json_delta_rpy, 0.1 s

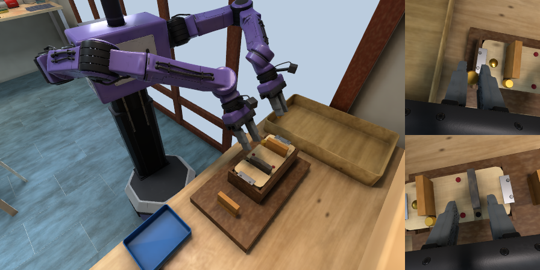R 627 134 1015, 60 7 -79, 12 -99 0, 42. L 601 321 1032, 59 7 -81, 12 -99 0, 19. Camera 902 -265 1505, -57 43 -70, 62 78 -3

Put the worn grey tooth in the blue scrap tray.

{"right": {"position": {"x": 4.6, "y": 0.3, "z": -12.5}, "grip": 0.41}, "left": {"grip": 0.00}}
